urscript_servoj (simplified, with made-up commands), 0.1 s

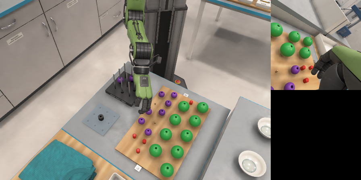R joints 13 8 92 -61 -10, 579 -243 119, 12 -25 -96, 99 12 9, 37, tips 15 21 125, 24 73 125, 6 74 126, -10 40 66. Torso joints 844. Base. Camera 1062 -321 843, -61 7 -79, 12 99 0
servoj([0.2201, 0.1460, 1.6129, -1.0686, -0.1761])
rq_move(156)
set_thumb([0.015, 0.021, 0.125])
set_index([0.024, 0.073, 0.125])
set_middle([0.006, 0.074, 0.126])
set_ring([-0.010, 0.040, 0.066])
set_torso([0.844])
set_base([0.000, 0.000, 0.0000])

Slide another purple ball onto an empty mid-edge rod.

servoj([0.3446, 0.0980, 1.3418, -0.9143, -0.2918])
set_index([0.024, 0.073, 0.126])
set_base([0.000, 0.000, -0.0002])
